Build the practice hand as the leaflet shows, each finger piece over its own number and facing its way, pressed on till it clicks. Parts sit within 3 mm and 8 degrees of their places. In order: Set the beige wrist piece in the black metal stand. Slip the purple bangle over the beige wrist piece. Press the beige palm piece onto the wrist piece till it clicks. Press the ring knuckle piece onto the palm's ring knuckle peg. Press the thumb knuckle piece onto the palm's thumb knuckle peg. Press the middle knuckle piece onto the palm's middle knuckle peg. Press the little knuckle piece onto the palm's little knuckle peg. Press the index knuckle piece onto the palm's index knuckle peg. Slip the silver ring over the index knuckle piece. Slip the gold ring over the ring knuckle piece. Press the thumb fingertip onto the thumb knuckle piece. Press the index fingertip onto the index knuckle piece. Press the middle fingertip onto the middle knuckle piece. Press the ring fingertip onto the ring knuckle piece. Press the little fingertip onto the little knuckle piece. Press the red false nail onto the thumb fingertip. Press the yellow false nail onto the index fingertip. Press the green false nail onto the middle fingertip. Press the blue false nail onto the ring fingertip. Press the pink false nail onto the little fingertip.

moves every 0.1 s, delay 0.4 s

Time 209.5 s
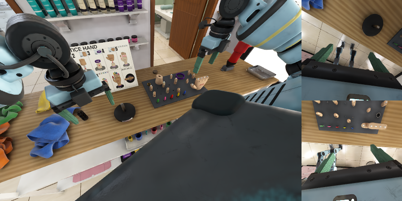C551 R560569351501600500579500561110e621542313 L454574295501600500579499562110e400528239 E462551

hold
B499498502
B498493506
B495487511
B493480516
B491475520
B490471524
B489468526
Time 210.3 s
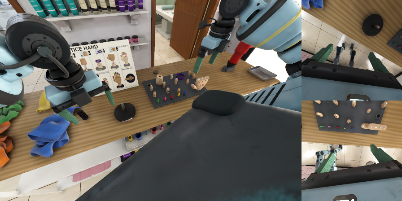C551 R561569351501600500579499561110e621542313 L454574295501600500579499562110e400528239 E462551

B489466527
B489466527
B489468527
B490471525
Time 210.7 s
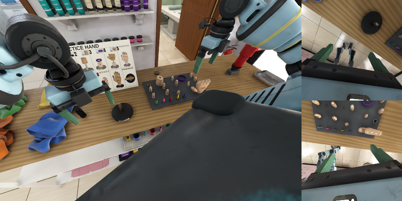C551 R560569351501600500579499561110e620542311 L454574295501600500579499562110e398528240 E462551

B491475521
B493480516
B495486512
B497492507
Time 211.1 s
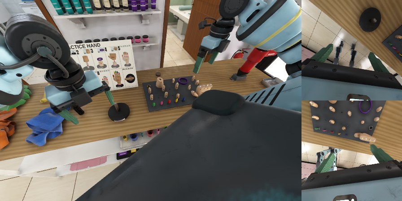C551 R560569351501600500579500561110e620542313 L454574295501600500579499562110e399528239 E462551

hold
hold
hold
hold
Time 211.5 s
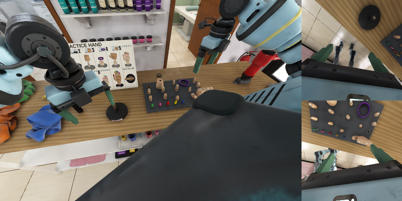C551 R560569351501600500579500561110e620542312 L454574295501600500579500562110e399528239 E462551

hold
E501500
E515500
E537500
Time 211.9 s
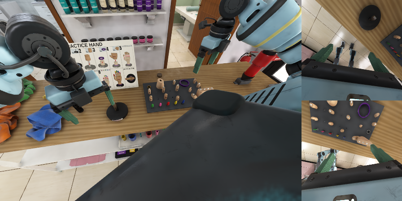C551 R560569351501600500579499561110e621542313 L454574295501600500579499562110e400528239 E462551

E554500
E552500
hold
hold
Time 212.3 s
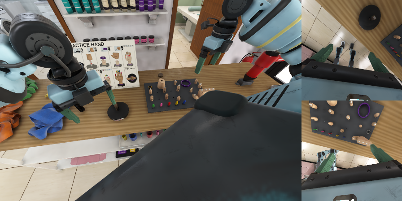C551 R567569348501600500582499557110e625542306 L458574297501600500582499557110e400528245 E465551

hold
hold
hold
hold
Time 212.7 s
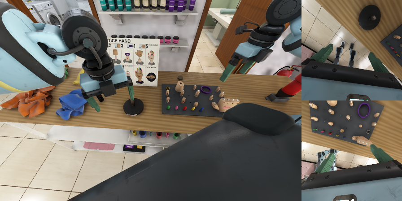C551 R587569334501600500591499542110e637542282 L470574304501600500591499542110e405528262 E476551

hold
R491510510500510500500 L488500488
R482520521500521500486 L476500477
R476524527500526500500 L470500472
R475526529500528500475 L470500470
R475528530500529500500 L471500470
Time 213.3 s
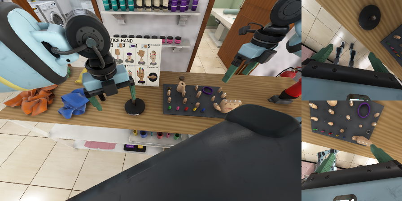C551 R586571335501600500594500535110e636541283 L468574302501600500591500541110e402528261 E476551

R475528530500529500464 L471500470
R474527530500529500500 L470500470e472501468
R474527530501529500485e475492526 L469500470e473499465
R474527530501529501500 L469500470
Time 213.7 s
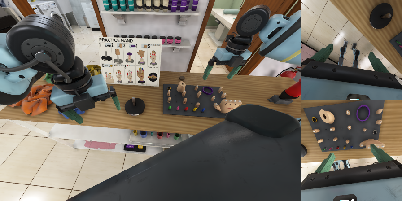C551 R577581346501600499600499500104e631539291 L457574290501600500591499541110e392529253 E476551

R474527530501529501500 L470500470
R474528530500529500500e467497526 L470500470
R476527529500528500500e465495524 L470500471
R481525523501522500500e470497519 L470500471
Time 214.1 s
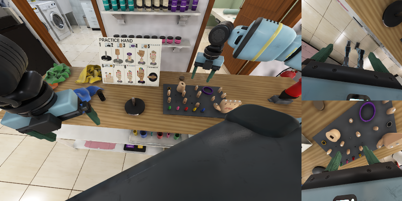C551 R564595361501600499588499452068e618536306 L442574276501600500591499541110e376531234 E476551

R487522515501515500500e479500512 L471500470
R494514507501507501500e489502507 L472500471
R498504502501502501500 L475499474
R501500500 L485500484
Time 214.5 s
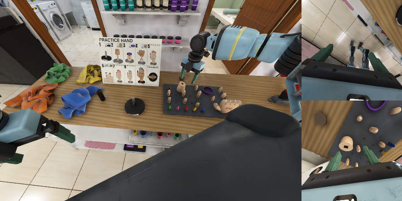C551 R554607373501600498562498421068e603534316 L428574262501600500591499541110e368533215 E476551

hold
hold
hold
hold
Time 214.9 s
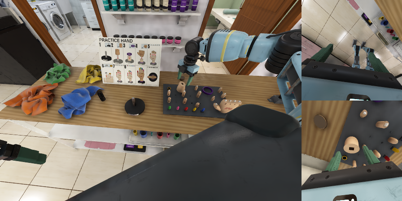C551 R553610374500600499556499417068e601535318 L418574252501600501591499541110e364536198 E476551

hold
hold
R499500500
hold
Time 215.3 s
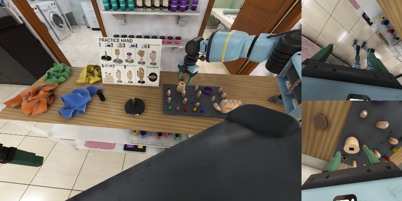C551 R553610374500600499557499418068e601535318 L418574252501600500591499541110e364536198 E476551

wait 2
R500505500500514500497
R501512500500526499500
R501521500500522499500
R500526500500514500500e492504505
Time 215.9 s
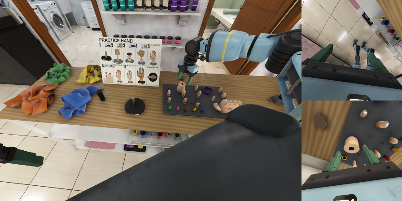C551 R552610374500600499557499418068e600535318 L418574252501600500591499541110e364536198 E476551

R500522500
R500513501501502500460
R500506500500500500460
R500502500500500500460
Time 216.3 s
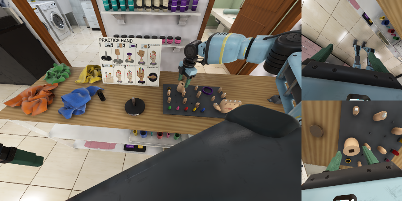C551 R553617374501600499530499405065e598536319 L418574252501600500591499541110e364536198 E476551

R500502500500500500490
R500502500500500500490
R500502500500499500490
hold
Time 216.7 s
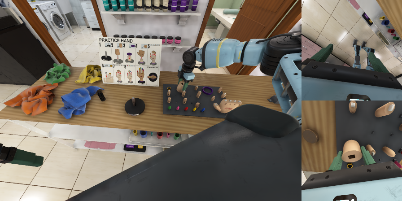C551 R553622375501600499527499404053e597537320 L418574252501600500591499541110e364536198 E476551

R500502500500500500500
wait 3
R500489500
R501474500
R500462500
R500458499
R500456500
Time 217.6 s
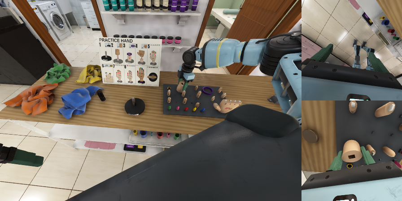C551 R553622375501600499527499404053e597537320 L418574252501600500591499541110e364536198 E476551

R500458500
R500462500
R500468500
R500482500
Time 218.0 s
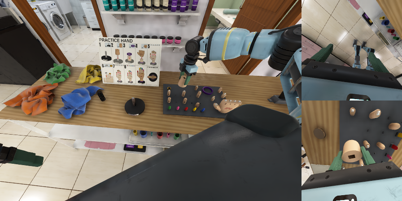C551 R553605375501600500527500404053e600529317 L418574252501600500591499541110e364535198 E476551

R500494500
hold
hold
hold
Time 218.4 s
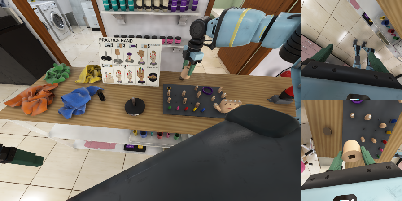C551 R553589375501600500527500404053e601524316 L418574252501600500591499541110e364535198 E476551

hold
R500501500
hold
R500501500
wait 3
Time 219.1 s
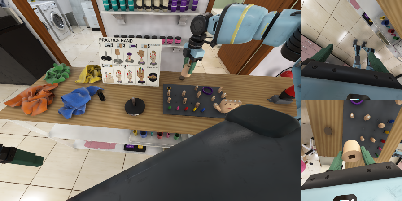C551 R553589375501600499527499404053e601524316 L418574252501600500591499541110e364535198 E476551

hold
R501499500
R503497500
R505496500
R508494499
R510493499500501500500
R512491499
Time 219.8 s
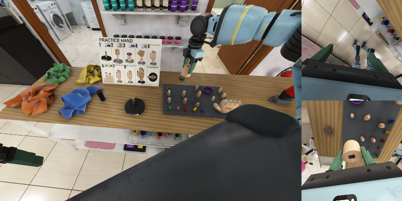C551 R553589375501600499527499404053e601523315 L418574252501600500591499541110e364535198 E476551

R514490498500501500500e507493494
R515490497e508491492
R517489497500501500500e509491491
R519488496500502499500e510492490
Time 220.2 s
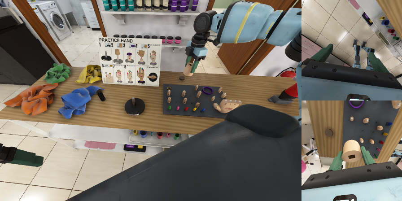C551 R557586374501600499526499403053e604523313 L418574252501600500591499541110e364535198 E476551

R520488495500502499500e511492489
R521489493500502500500e513494488
R522489492500502500500e514494487
R523490491499502500500e514495486
